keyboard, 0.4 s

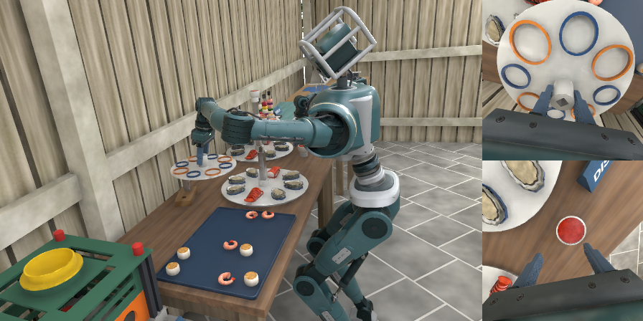R 257 577 1740, -1 100 -1, 92 1 39, 78. L -193 448 1262, -20 98 6, -30 0 -95, 38. Base. Camera 1446, -4 35 94, 99 10 0

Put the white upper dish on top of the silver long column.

L> d74 r23 w54 e17 x37
